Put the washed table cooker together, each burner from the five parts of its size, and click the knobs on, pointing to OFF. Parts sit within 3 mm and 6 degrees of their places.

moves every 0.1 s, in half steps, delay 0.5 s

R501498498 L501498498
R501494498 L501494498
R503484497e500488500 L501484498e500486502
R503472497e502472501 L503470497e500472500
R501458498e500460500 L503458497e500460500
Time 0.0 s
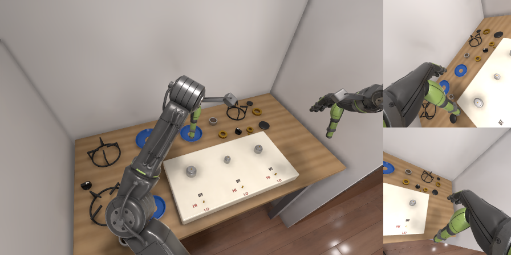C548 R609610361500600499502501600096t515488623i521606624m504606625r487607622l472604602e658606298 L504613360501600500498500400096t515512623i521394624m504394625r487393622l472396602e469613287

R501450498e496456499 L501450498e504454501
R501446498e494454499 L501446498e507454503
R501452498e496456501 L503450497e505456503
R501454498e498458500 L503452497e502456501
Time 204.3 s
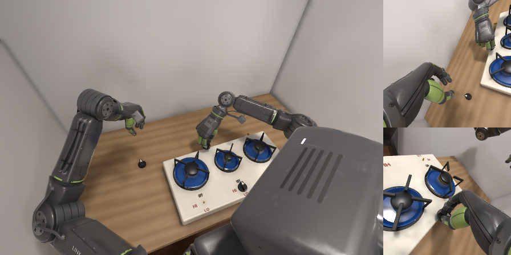C548 R521673382500600499425500434007t515536624i524558625m507559625r490543556l478542551e603627366 L454628363501600500469500405020t515471625i524436625m506435625r490460566l479461560e423626286

R524430488500506500500
R537430483500506500500
R550438478500508500500
R563446473500510500500e570476483
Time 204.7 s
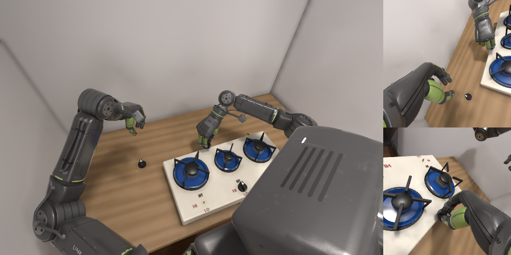C548 R521671382500600499425499434007t515536624i524558625m507559625r490543556l478542551e603627366 L454628364501600500469500405020t515471625i524436625m506435625r490460566l479461560e423626286

R577454467500512500500e579476477
R586466463500514500500
R591478458498516500500
R595488457500516500500
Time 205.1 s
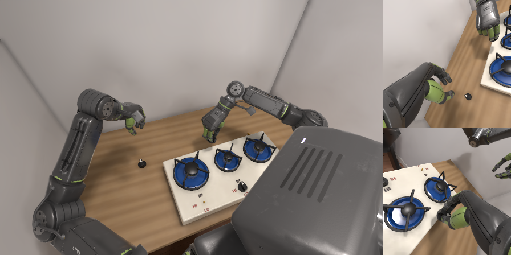C548 R527657380500600499422500437007t515536624i524558625m507559625r490543556l478542551e609622366 L454628364501600500469500405020t515471625i524436625m506435625r490460566l479461560e423626286

R597496457500516500500
R595504459500514500500
R595510457498512500500
R593516457498512500500
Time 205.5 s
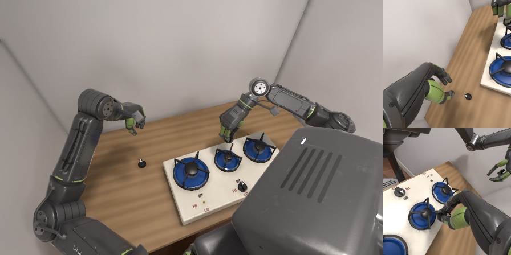C548 R544649373500600500416500445007t515536624i524558625m507559625r490543556l478542551e627617361 L454628364501600500469500405020t515471625i524436625m506435625r490460566l479461560e423627286

R593522457500510498500
R589528460500508498500
R584534464500506500500
R569536469500504500500
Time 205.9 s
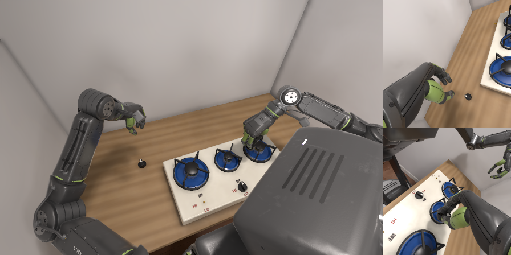C548 R564648364499600500411499455007t515536624i524558625m507559625r490543556l478542551e648616346 L455628364501600500469500405020t515471625i524436625m506435625r490460566l479461560e423626287

R554536475
R531530484498502499500
R516524490
R505514497
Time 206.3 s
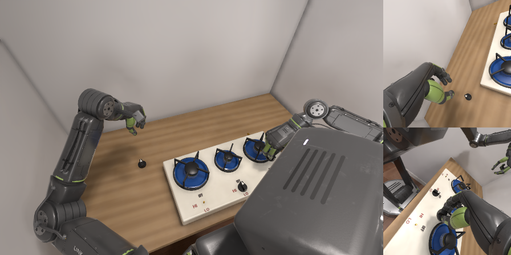C548 R584654355499600500408499462007t515536624i524558625m507559625r490543556l478542551e663611325 L455628364501600500469500405020t515471625i524436625m506435625r490460566l479461560e423626287

R501504498
hold
hold
hold
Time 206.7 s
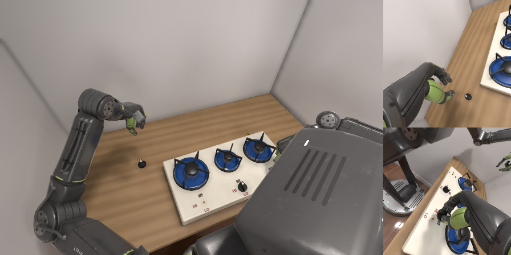C548 R594662351499600499407499464007t515536624i524558625m507559625r490543556l478542551e668606311 L455628364501600500469500405020t515471625i524436625m506435625r490460566l479461560e423626287

hold
R495498497
hold
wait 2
R500514498500500502500
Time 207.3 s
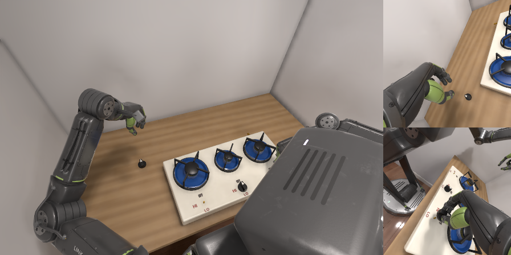C548 R595663351499600499407499464007t515536624i524558625m507559625r490543556l478542551e669605311 L455628364501600500469500405020t515471625i524436625m506435625r490460566l478461560e423626287

R498532499501500504500
R500538498
R500534498
R500530498
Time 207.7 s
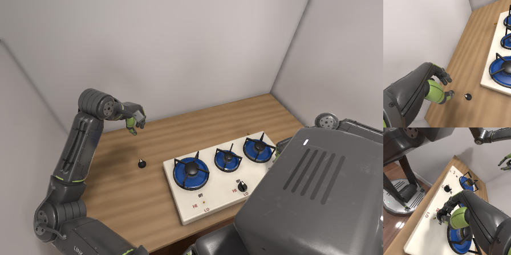C548 R595663351500600499407499464007t515536624i524558625m507559625r490543556l478542551e669605311 L455628364501600500469500405020t515471625i524436625m506435625r490460566l479461560e423626287

R500528498
R499526496
R499520496
R499512496
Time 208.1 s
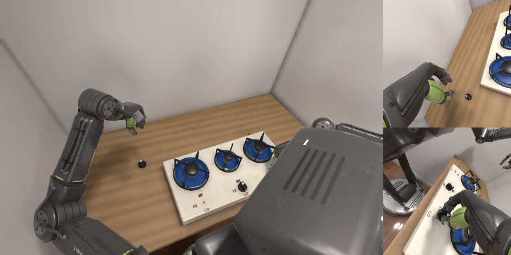C548 R594670351498600499407498464007t515536624i524558625m507559625r490543556l478542551e668606311 L455628364501600500469500405020t515471625i524436625m506435625r490460566l479461560e423626287

hold
hold
hold
R501500498
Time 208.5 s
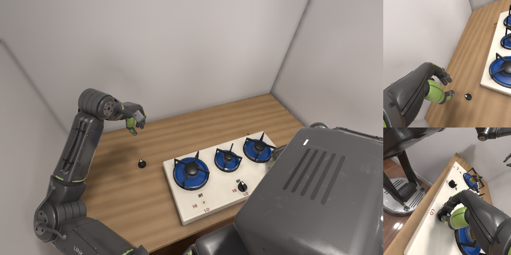C548 R594675351498600499407498464007t515536624i524558625m507559625r490543556l478542551e668606313 L455628364501600500469500405020t515471625i524436625m506435625r490460566l479461560e423626287

R501488498
R500486498
hold
hold
hold
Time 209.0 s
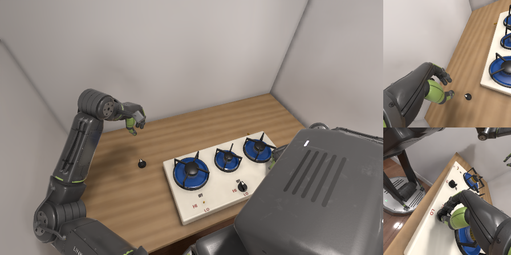C548 R594675351498600500407498464007t515536624i524558625m507558625r490543556l478542551e668606313 L455628364501600500469500405020t515471625i524436625m506435625r490460566l479461560e423626287

R501498498500498500500
R501498498499496502500
hold
R500500498
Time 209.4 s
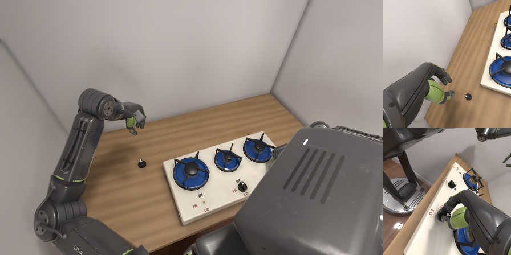C548 R594674351498600499407498464007t515536624i524558625m507559625r490543556l478542551e668606313 L455628364501600500469500405020t515471625i524436625m506435625r490460566l479461560e423626287

R500506498
R500510498
R500510498
R500510498
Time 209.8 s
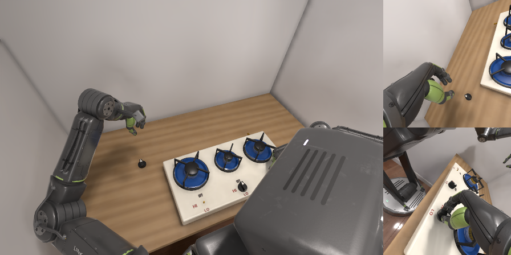C548 R595674351497600499407497463007t515536624i524558625m507559625r490543556l478542551e668606313 L455628364501600500469500405020t515471625i524436625m506435625r490460566l479461560e423626287

hold
R500500498500498500500
hold
hold
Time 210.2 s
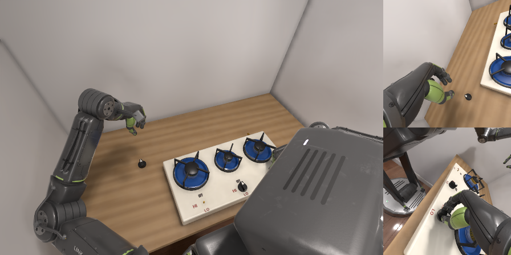C548 R595675351497600499407496462007t515536624i524558625m507559625r490543556l478542551e668606313 L455628364501600500469500405020t515471625i524436625m506435625r490460566l478461560e423626287

R497504497
R499510496
R500514498
R500514498
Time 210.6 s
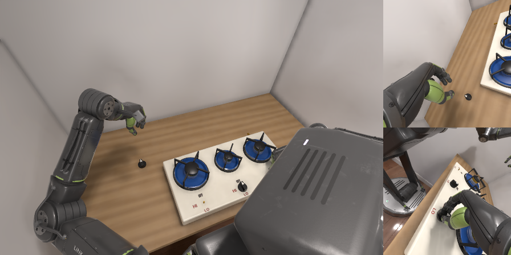C548 R595677351497600498408496462007t515536624i524558625m507559625r490543556l478542551e668607314 L455628364501600500469500405020t515471625i524436625m506435625r490460566l479461560e423626287

R500520498
R500524498
R498528499
R498530499
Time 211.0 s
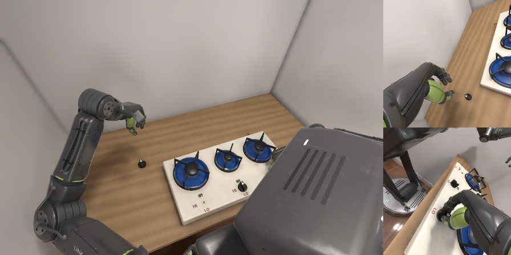C548 R595678351497600498408497461007t515536624i524558625m507559625r490543556l478542551e668607314 L455628364501600500469500405020t515471625i524436625m506435625r490460566l479461560e423626287

hold
R500530498
hold
hold
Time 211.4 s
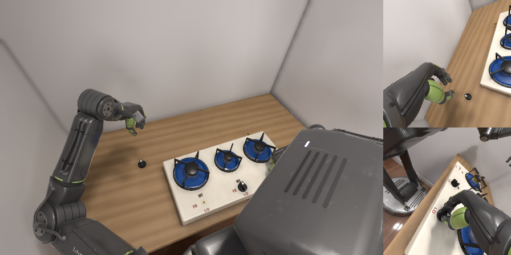C548 R595679351497600499408497462007t515536624i524558625m507559625r490543556l478542551e668607315 L455628363501600500469500405020t515471625i524436625m506435625r490460566l479461560e423626287

R500520498t502522492i498490497m499491496r500500501l501499501
R500510498t504532485i497485494m499486493
R500500498
R499492496t504533484i497484493m499485492
R497490497t504532484r500501499
hold
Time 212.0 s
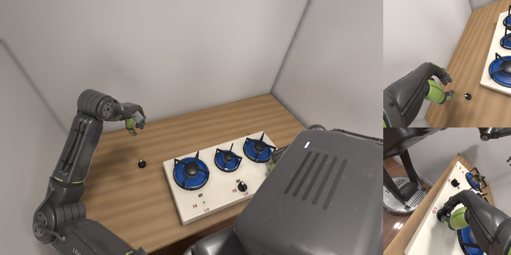C548 R595679351498600499408498462007t515536624i524558625m507559625r490543556l478542551e667607315 L455628363501600500469500405020t515471625i524436625m506435625r490460566l479461560e423627287

hold
Rt502517494i499492497m498492497 L495516495500506500500
Rt500499500i500499500m499500500r500499500 L491538498500514500500t500503500i500496500m500497500
Rt500498500i500502500m500502500 L490556500500524500500
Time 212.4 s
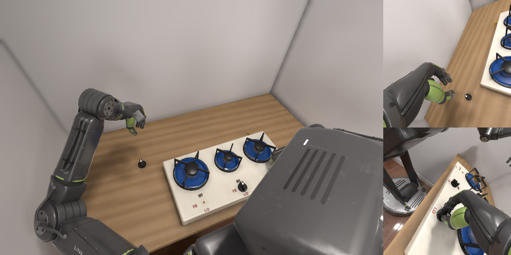C548 R595678351497600498408497461006t515537624i523558625m508558624r490543557l478541551e668607314 L455628364501600500469500405020t515471625i524436625m506435625r490460566l479461560e423627287

R500490498t500497500i500504500m501504500 L488564501502532500500
R500480498t500496500i500506500m501506500r500499502l500499502 L488570503502536500500
R500466498t500495500m499504500r500497503l500499504 L490570502500536500500
R496454501500502500500t500497500r500499506l500499503 L492570502500538500500
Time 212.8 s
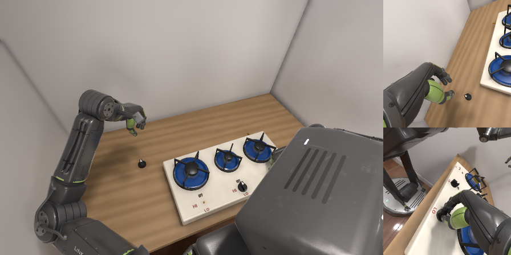C548 R595678351497600498408496461007t515536624i523558625m508558625r490543556l478541551e668607314 L455631364500600499466500406021t515471625i524436625m506435625r490460566l479461560e423627286

R492448508500506500500r500499504l501499505 L490570502500538500500
R481444523500510498500i501500500r500500503l501499504 L490570502502538500500
R470444540501514498500r500500502l501499504 L490570502502536500500
R462448554501518498500r500500502l500500502 L489570505500536500500
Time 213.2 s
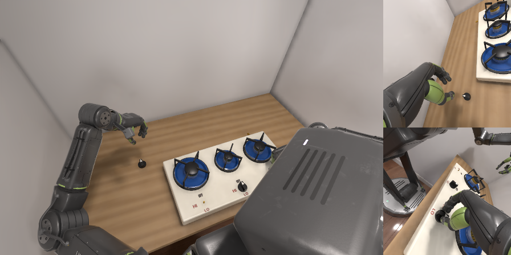C548 R594675351497600498408496461016t515532624i523563625m508563625r490542557l478541552e668606314 L452645365501600500445500417027t515474625i524432625m506433625r490460566l479461560e423634283

R454450564500520498500r500500502 L491570504500536500500
R449456570500520498500r500500502 L490566502500534500500
R449464570501518498500r500500502e463520570 L490562500500528500500
R455478560501516498500e465510562 L494548499500516500500
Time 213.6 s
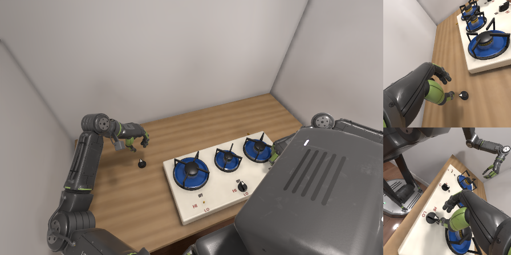C548 R593665354497600498406497465020t515529624i523564625m507564625r490540562l479539557e668606314 L451658366501600500426501433027t515474625i524432625m506433625r490460566l479461560e425640283

R461490550502512500500 L496534499502508500500
R475502533502508500500 L497518497
R486508518 L500502498
R495508505
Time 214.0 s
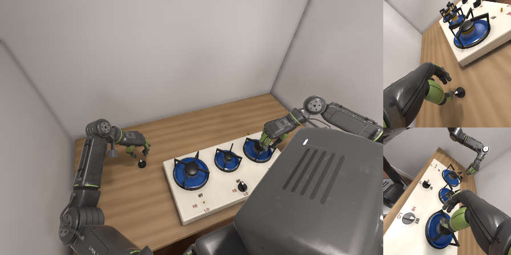C548 R582654369499600498402499480020t515529624i524564625m507564625r490540565l479539559e662612327 L448675368501600500410501456027t515474625i524432625m506433625r490460566l479461560e429643287

hold
L500498498
hold
hold
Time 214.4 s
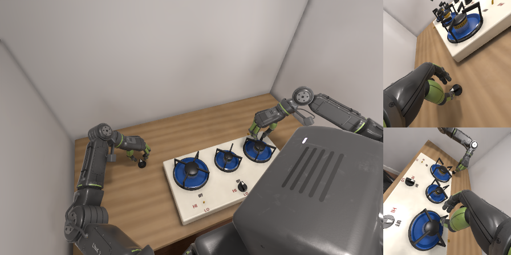C548 R575653379500600499401500488020t515529624i524564625m507564625r490540566l479539559e656614337 L447682368502600500408502462027t515474625i524432625m506433625r490460566l479461560e431645288

hold
hold
L497498497
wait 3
L502510500499500502500
L502526500
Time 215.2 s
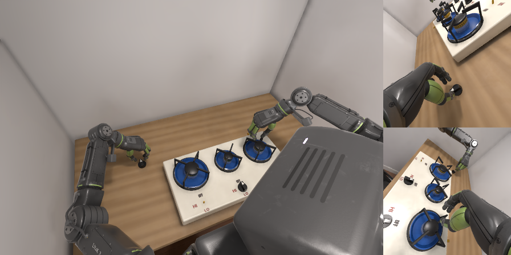C548 R574654380500600499401500488020t515529624i524564625m507564625r490540566l479539559e655615338 L448682368502600500408502461027t515474625i524432625m506433625r490460566l479461560e431645288

L502536500
L500538498t500493500i500504500m500505500
L500528498
L500516498t500493500i500504500m500505500
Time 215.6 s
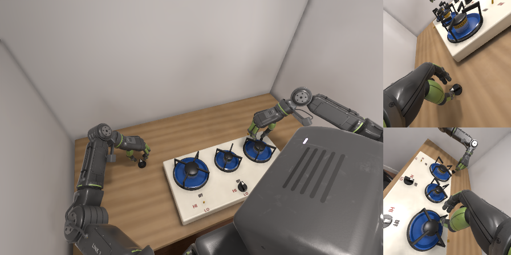C548 R574654380500600499401500488020t515529624i524564625m507564625r490540566l479539559e655615338 L447682368502600500408502461027t515474625i524432625m506433625r490460566l479461560e431645288

Lt500494500i500504500m500505500
Lt500495500i500504500m500505500
Li500504500m500505500
Lt500499499i500505500m500500499
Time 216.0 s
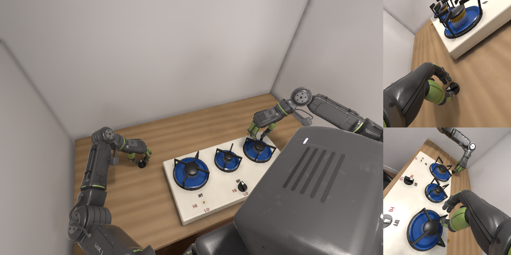C548 R574654380500600499401500488020t515529624i524564625m507564625r490540566l479539559e655615338 L448689368501600499408500461025t515473625i524433625m506433625r490460566l479461560e433647289

Lt500496499i500501500m500502499
Lt501490497i499502499m500504498r500500498l500500499
Lt501485495i499504498m500507497r500500497l501500497
Lt501484495i499506498m500508497
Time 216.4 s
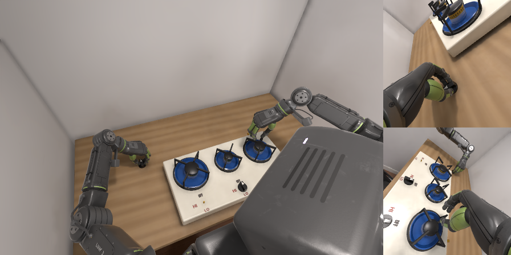C548 R574654380500600499401500488020t515529624i524564625m507564625r490540566l479539559e655615338 L447692368501600500408500461012t515465625i524438625m506439625r490460566l479461560e433648289

L499496496r500500497l501499497
L501478496t501486495r500500497l501499497
L503458495
L509434494r500500497l500500498
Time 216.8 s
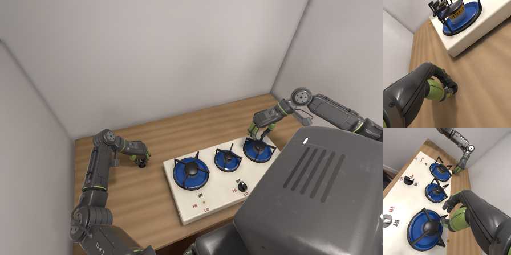C548 R574654380500600499401500488020t515529624i524564625m507564625r490540566l479539559e655615338 L448691368500600500408500461009t515464625i524440626m506441625r490460566l478461559e433648289

L518418488
L529416477r500499497l500500498
L544420467e480482484
L558426458
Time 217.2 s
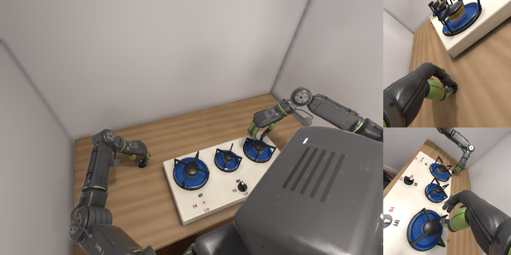C548 R574654380500600499401500488020t515529624i524564625m507564625r490540566l479539559e655615338 L448690368500600500408500461007t515463624i524440625m507441626r490460562l479460556e433648288

L568434451r500499498l500499499
L577446445500502498500
L581456442
L584464439r500499499l500499499
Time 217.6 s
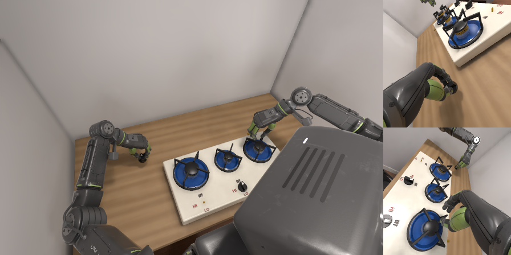C548 R574654380500600499401500488020t515529624i524564625m507564625r490540566l479539559e655615338 L451675365500600500408500461007t515462624i524440625m507441626r490460559l479460553e430644287

L586470438500502498500
L586480436
L590486436500502498500
L590492436
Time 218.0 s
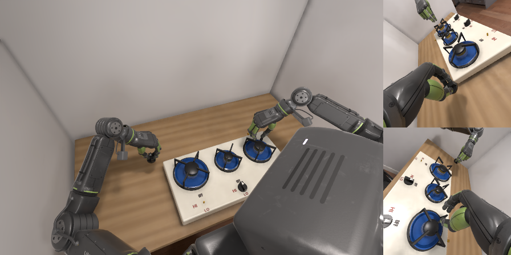C548 R574654380500600499401500488020t515529624i524564625m507564625r490540566l479539559e655615338 L466661355500600500408500462007t515462624i524440625m507441626r490459557l478459552e427643283

L588496436500502500500
L588504436
L584510439
L573520446
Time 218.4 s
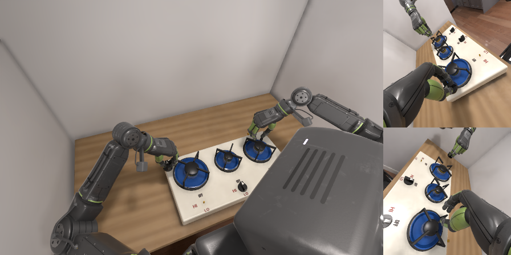C548 R574654380500600499401500488020t515529624i524564625m507564625r490540566l479539559e655615338 L484655342500600500407500463007t515462624i524440625m507441626r490458556l478458551e426644281

L557524456500502498500
L536524471
L517520484
L506514492
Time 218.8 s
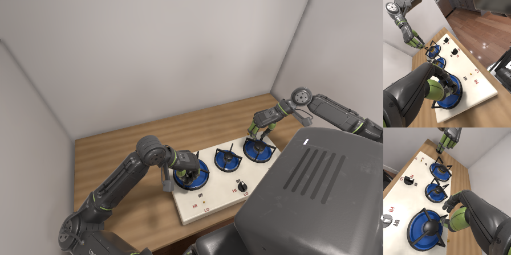C548 R574654380500600499401500488020t515529624i524564625m507564625r490540566l479539559e655615338 L503654329500600500407500464007t515462624i524440625m507441626r490458556l478458551e430647285

hold
L498500499
hold
hold
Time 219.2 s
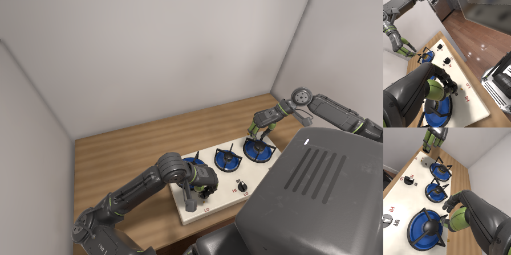C548 R575654380500600499401500488020t515529624i524564625m507564625r490540566l479539559e655615338 L516659320500600500406500465007t515462624i524440625m507441626r490458556l478458551e435651288

L500498498
L500502498
L500516498498502499500
L498532499496504499500
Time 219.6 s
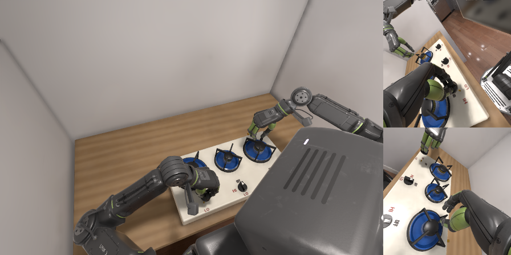C548 R574654380500600499401500488020t515529624i524564625m507564625r490540566l479539559e655615338 L517661319500600500406500465007t515462624i524440625m507441626r490458556l478458551e435653287

L498538499498504500500
L498536499t502487495i499507497m499508496r499499500
L500532498
L500530498
L500526498
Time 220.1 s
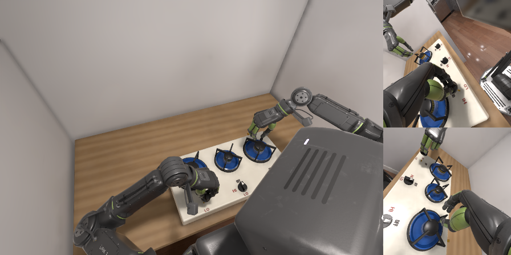C548 R575654380500600499401500488020t515529624i524564625m507564625r490540566l479539559e655615338 L517664319501600498406500466007t515462624i524440625m507441626r490458556l478458551e435654286

L499522496
hold
hold
L500498498
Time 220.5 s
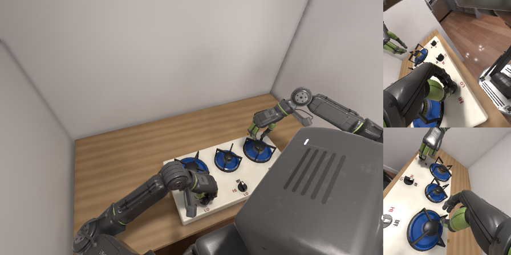C548 R574654380500600499401500488020t515529624i524564625m507564625r490540566l479539559e655615338 L517671319500600498406500467007t516463624i524440625m506441625r490457556l478458551e435657281

hold
L500500498
L498504499
L498510499
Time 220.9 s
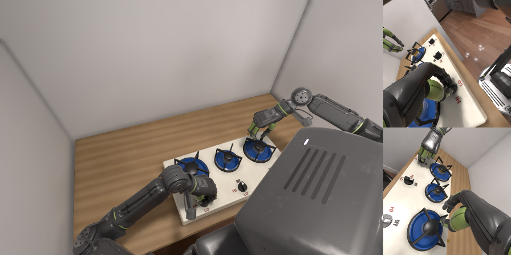C548 R575654380500600499401500488020t515529624i524564625m507564625r490540566l479539559e655615338 L517676319500600498406500467007t516463624i524440625m506442625r490457556l478458551e435659279

L500514498
L499516496
L497520497
L498524499t501485495i499505499m500506498
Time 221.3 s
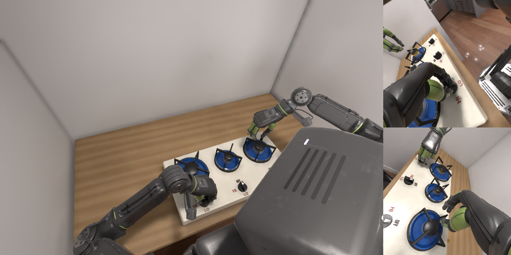C548 R575654380500600499401500488020t515529624i524564625m507564625r490540566l479539559e655615338 L517676320500600498406500467007t516463624i524440625m506442625r490457556l478458551e435659279

L498528499
L498530499
hold
hold
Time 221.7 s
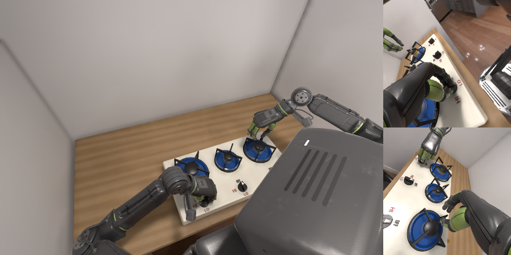C548 R574654380500600500401500488020t515529624i524564625m507564625r490540566l479539559e655615338 L517677320501600499406500467007t516464624i524441624m506443624r490457556l478458551e435660278

L498520499t502477491i498509497m499510496l501500501
L498512499t503467484i497514494m499515493
L498502499t503466483i497515494
L499494496
L499492496m498515492l500500499
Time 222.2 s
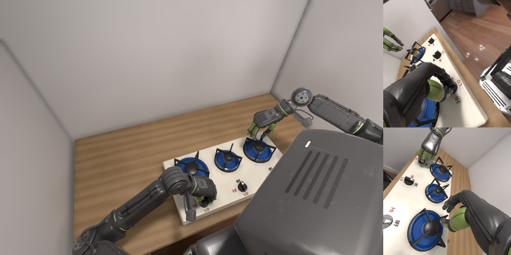C548 R574654379500600500401500488020t515529624i524564625m507564625r490540566l479539559e655615338 L517677320500600499406500467007t516463624i524441625m506442624r490457556l478458551e435660278

hold
hold
hold
Lt503474489i499512496m500512494
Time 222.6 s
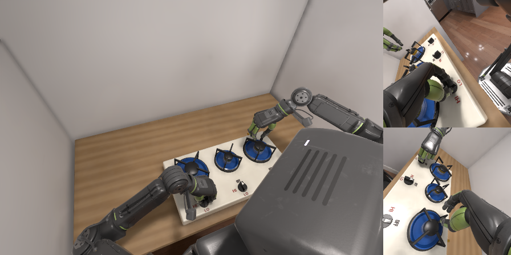C548 R575654380500600499401500488020t515529624i524564625m507564625r490540566l479539559e655615338 L517677320500600498406499467006t516463624i523441624m507442624r490457556l478458551e435660278

Lt501491497i500504499m500504498
Lt500501500i500499500m500499500
L500494498t500503500i499497500m500497500
Lt500504500i499495500m500495500
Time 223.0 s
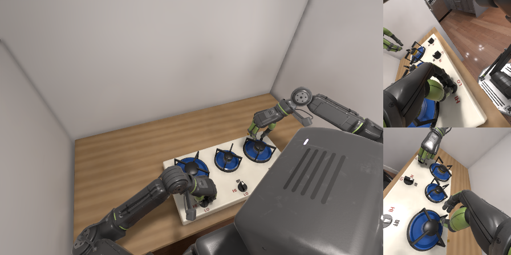C548 R574654380500600499401500488020t515529624i524564625m507564625r490540566l479539559e655615338 L517677319500600498406500467006t515462624i523440625m505442625r490457556l478458551e435659278

hold
Li500500499m500498500
Lt500503500i501502500r500502503l500502504
Lt500503500i501501500m501500500r501503504l500501503
Lm501499500r500501505l501502506
L498496499r500500503l501501503
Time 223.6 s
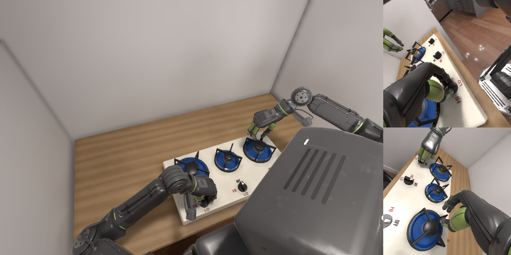C548 R575654380500600499401500488020t515529624i524564625m507564625r490540566l479539559e655615338 L517676319500600498406500467013t515466624i523437625m505439625r490457556l478458551e435659278

L498482499r500500502l500500502
L500464498i500499500r500500502l500500502
L506452499r500500502
L513444503t500507500i500493500m500494500r500500502
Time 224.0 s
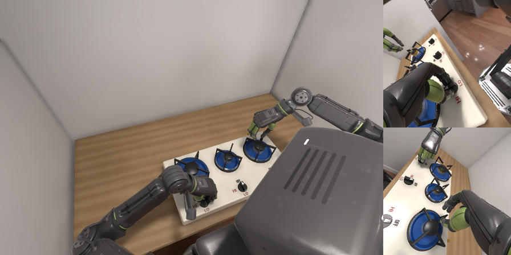C548 R575654380500600499401500488020t515529624i524564625m507564625r490540566l479539559e655615338 L517676319500600498406500467018t515469624i523437625m505437625r490459559l478460553e435659278

L527430508502500500500t500519500i500482500m500482500r500500502l501500502
L538418514t500519500i500481500m500481500r500500502
L540420513502500500500i500487500
L534432513502500500500r500501501
